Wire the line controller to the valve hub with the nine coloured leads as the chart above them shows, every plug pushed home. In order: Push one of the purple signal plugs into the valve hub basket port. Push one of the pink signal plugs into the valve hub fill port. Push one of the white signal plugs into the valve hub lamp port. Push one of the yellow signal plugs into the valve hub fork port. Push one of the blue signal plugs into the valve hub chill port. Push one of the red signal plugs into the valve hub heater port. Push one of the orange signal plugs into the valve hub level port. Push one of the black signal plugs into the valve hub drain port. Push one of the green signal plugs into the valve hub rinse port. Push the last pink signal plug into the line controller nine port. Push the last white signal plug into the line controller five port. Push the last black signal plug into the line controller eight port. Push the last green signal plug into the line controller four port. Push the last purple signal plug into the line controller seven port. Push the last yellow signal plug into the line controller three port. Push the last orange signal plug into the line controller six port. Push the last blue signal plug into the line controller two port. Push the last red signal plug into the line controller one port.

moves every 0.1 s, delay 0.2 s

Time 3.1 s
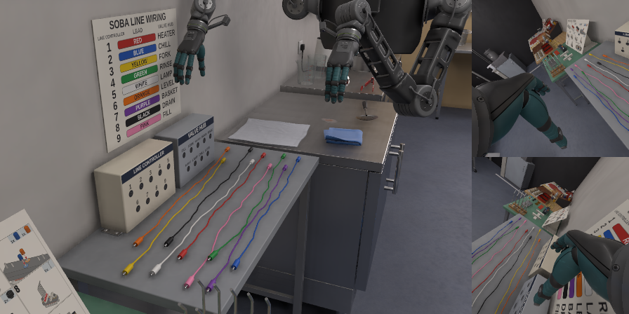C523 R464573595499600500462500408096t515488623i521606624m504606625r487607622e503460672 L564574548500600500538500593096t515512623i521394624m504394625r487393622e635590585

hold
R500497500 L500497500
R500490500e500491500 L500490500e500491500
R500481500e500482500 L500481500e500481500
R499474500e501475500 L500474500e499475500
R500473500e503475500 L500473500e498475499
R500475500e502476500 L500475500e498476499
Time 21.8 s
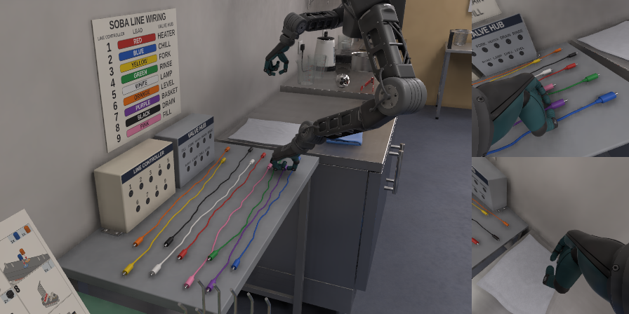C523 R542600719520598495405521523005t517533606i518561608m506543574r490540566e628541772 L541666620510596528594500466005t517467606i518439608m506457574r490460566e603573533

hold
Li500505500
L500500500t501500498i501503498m500500499r500500499
Lt501495496i501507496m500500497r500500497
L500497500t501495497i501506497
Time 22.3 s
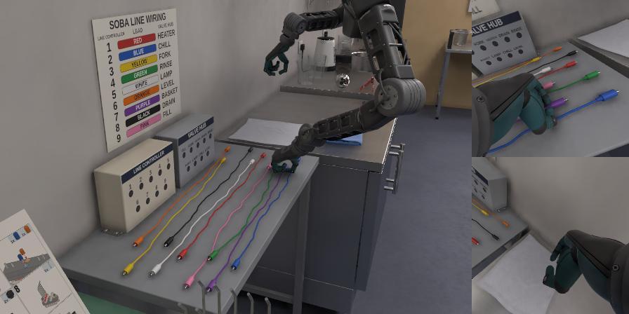C523 R542600719520598495405521523005t517533606i518561608m506543574r490540566e628541772 L541667620510596528594500466000t517464607i518444608m506457574r490460566e603574535

L500493500m500500497r500500497
L500489500m500500497r500500497
L500486499m500500497r500500497
L500486500t501494498m500500497r500500497
hold
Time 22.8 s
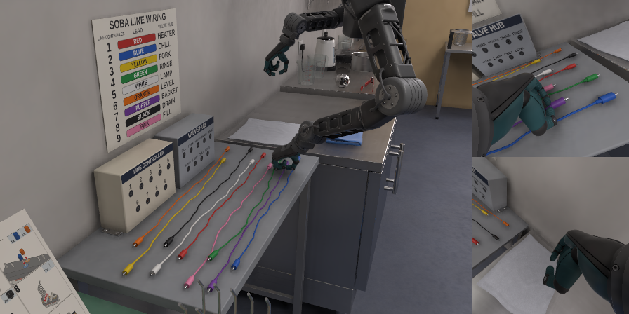C523 R542600719520598495405521523005t517533606i518561608m506543574r490540566e628541772 L541664620510596527594500466000t518464606i519446607m506457570r490460561e604573533

Li501505498m500500497r500499497
L500500500
Lm500500497
L499499499500499500500m500499498r500499499
L495493497500496499500
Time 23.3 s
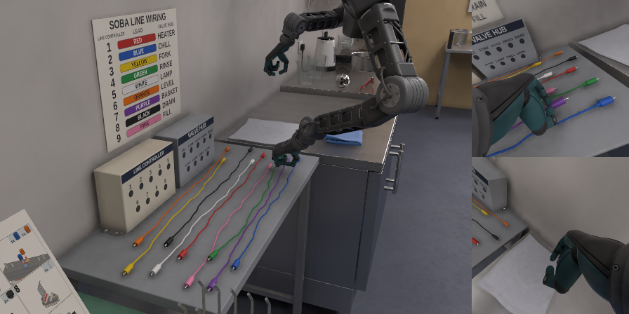C523 R542600719520598495405521523005t517533606i518561608m506543574r490540566e628541772 L541661620510596527594500466000t518464607i519446608m506457565r490459557e604572532

L489487493500491498500
L479486487499484497500m500499499r500499499e507500503
L471488482499478497500
L467491480498475496500
L466493480499475496500
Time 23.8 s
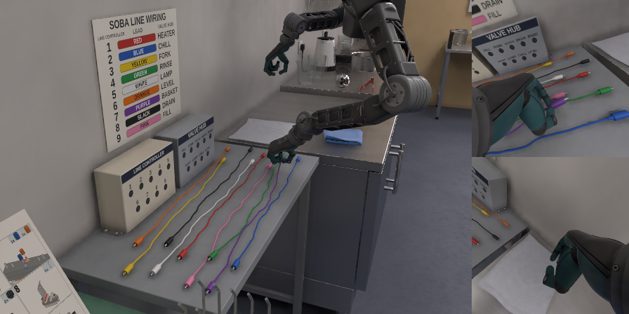C523 R542600719520598495405521523005t517533606i518561608m506543574r490540566e628541772 L537657617509596528597498477000t518464607i519446608m506455563r490458556e606571532

L465496480499475496500t500492496i501507497
L465497480498475496500t501494497i501505498
L466498480498474496500t501492496i501507496
L465498481498474496500t501491495i501508495e492517530
L465499481498475496500t501492496i502507496
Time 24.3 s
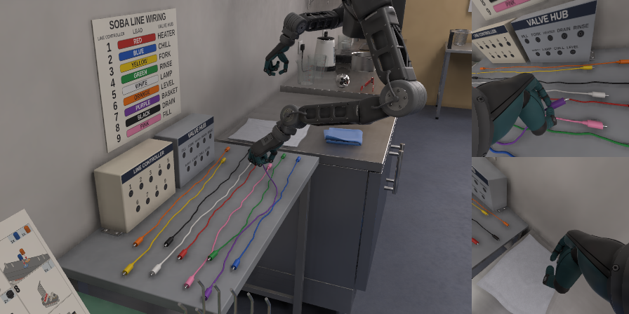C523 R542600719520598495405521523005t517533606i518561608m506543574r490540566e628541772 L518654606502596529596490525000t517463607i519446608m506455563r490457556e609577543

L464500482498475496500t501491496i502508496
L464501483499475496500t501490495i502509495e472514523
L464501483499475496500t502489494i501510494e465512516
L462501482498475497500t502488493i500511493e458509511
L463502485498475496500e457508515
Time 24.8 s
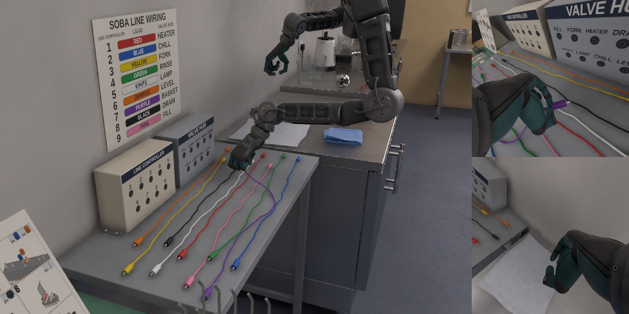C523 R542600720520598495405521523005t517533606i518561608m506543574r490540566e628542772 L500654597497596527575484565000t517462606i522447608m506455563r490457556e601585557

L465502489498476496500t502487493e455504512
L468503491499479496500e458502512
L473503494499484497500e463499508
L479504499499488498500e469498506
L484502503e476498504
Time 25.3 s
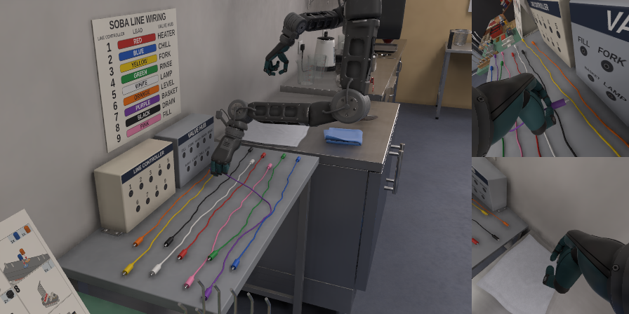C523 R542600719520598495405521523005t517533606i518561608m506543574r490540566e628541772 L482656590493597523542482589000t517462606i519447608m506455563r490457556e580588564

L487501503
L492500503500500500500
hold
hold
hold
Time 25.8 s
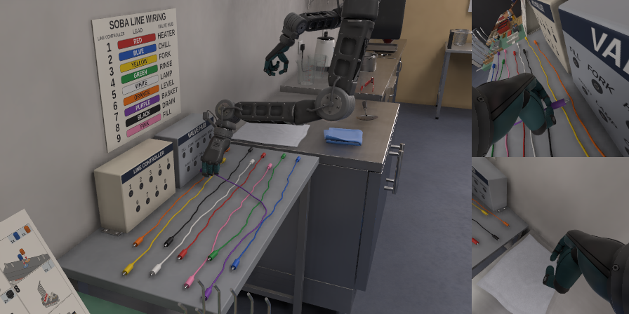C523 R542600719520598495405521523005t517533606i518561608m506543574r490540566e628542772 L475656591492597521534483592000t517462606i519447608m506455563r490457556e569587566

hold
L494500501
L488501502
L484500503e484497504
L486500503e483496500
L488500502e485496498
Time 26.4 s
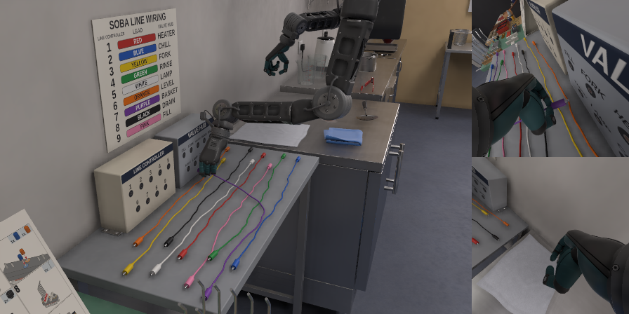C523 R542600719520598495405521523005t517533606i518561608m506543574r490540566e628542772 L472657591492597521534483592000t517462606i519447608m506455563r490457556e567587567

L490500503e487496499
L493500503e490497501
L493500504e492498503
L495500505
L495498507
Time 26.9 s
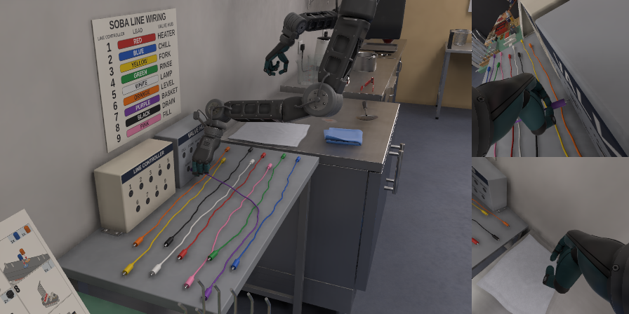C523 R542600719520598495405521523005t517533606i518561608m506543574r490540566e628541772 L467656593492597521534483592000t517462606i519447608m506455563r490457556e560585568

L493495508
L489494509
L489494508
L489494508
L489494508
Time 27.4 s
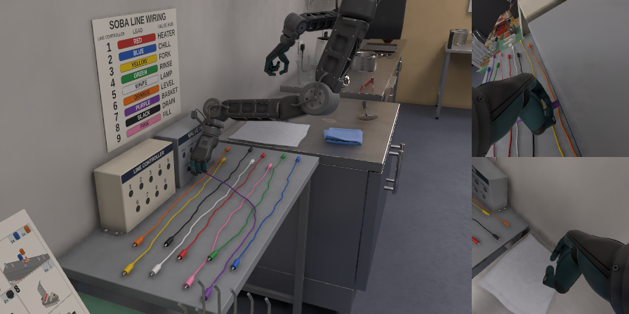C523 R542600719520598495405521523005t517533606i518561608m506543574r490540566e628542772 L465656595493598521534483593000t516462606i519446608m506455563r490457556e558584570

L491497507i503513492e492497499
Le491496498
L490497506
L493497505
L496498503
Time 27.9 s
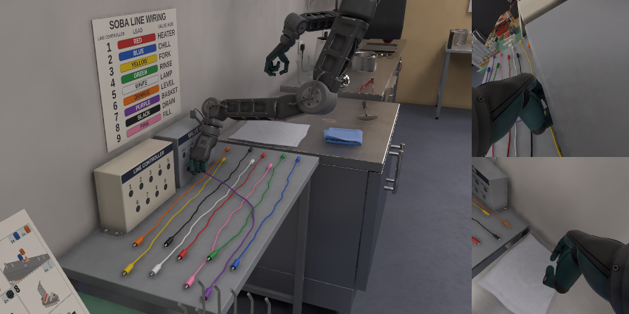C523 R542600719520598495405521523005t517533606i518561608m506543574r490540566e628541772 L465656595493598520534483593000t516461606i519446608m506455563r490457556e556584569

L500499500
L504501498
hold
hold
L503501499
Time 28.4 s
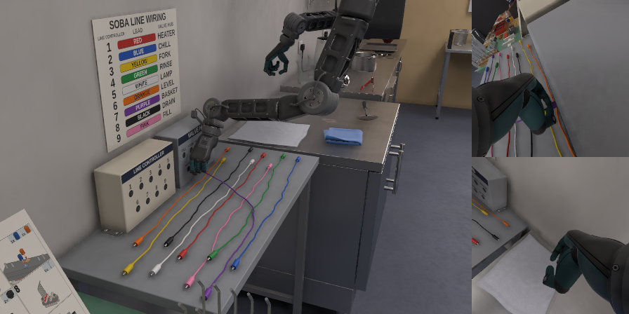C523 R542600720520598495405521523005t517533606i518561608m506543574r490540566e628541772 L465656595492597522535483592000t517461606i519446608m506455563r490457556e557584568

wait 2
L502501499t501489493i502511493m500500501r500500501
L501501499t501497497i501503497m500500502r500501504
L501500499t500505499i499494499m500500507r500500507
Lt500508501i499490500m500502510r500502508
Lt499508501i498490500r500502506
L500499500t500505501i499495501
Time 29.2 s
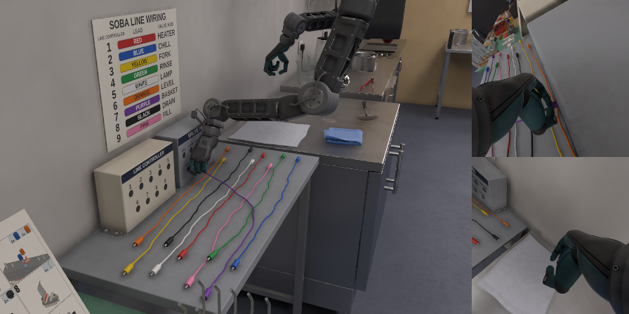C523 R542600719520598495405521523005t517533606i518561608m506543574r490540566e628541772 L465656595492597521534483592000t518463606i519445607m506455566r490458560e557584568

L501493499t500501500i499499500m500500502
L505487499
L513482498500502500500
L522481501500506501500
L533481506500513502500
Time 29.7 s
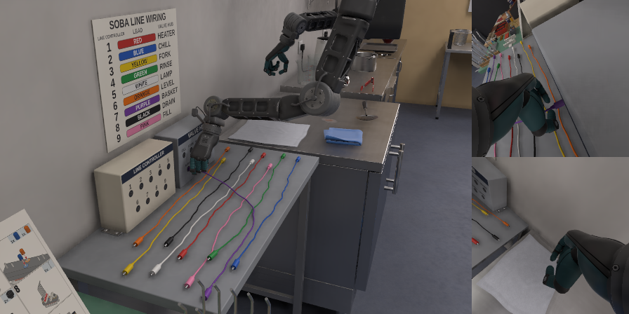C523 R542600719520598495405521523005t517533606i518561608m506543574r490540566e628541772 L466654595492597521534483592008t518470607i518436608m507457574r490460566e559584567

L542483512501521503500t500499500i500501500
L547486517502527504500t500496499i501503499m500500499e538495459
L549490520502531505500t500498500i501503500m500499500e534489456
L548493522501534505500t500496498i500504498m500500499r500500499
L548496524502534505500t500501500i499500500m500500501r500500501
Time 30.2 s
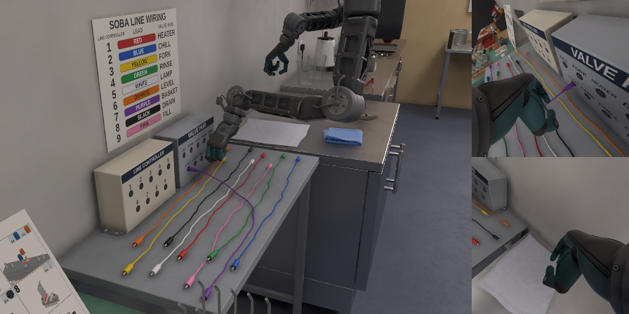C523 R542600719520598495405521523005t517533606i518561608m506543574r490540566e628541772 L483644599494597524558484580006t518468606i518437608m507457574r490460566e574585553

L547500525502534505500t500497499i500504499m500500499r500500499
L546504525502534505500t500502501i500499501m500500501r500500501
L545509526502534505500t500498499i500503499m500500499r500500499e505482472
L543513525502534505500t500502501i500498501m500500501r500500501
L537519522502534505500
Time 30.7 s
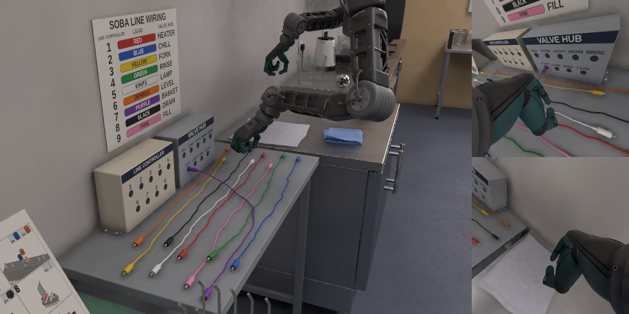C523 R542600719520598495405521523005t517533606i518561608m506543574r490540566e628541772 L507643611501596528594490532002t518466605i518441607m507457574r490460565e586576535

L529524518502533505500
L518525512502528504500
L509523506502522503500
L502514501501513502500
hold
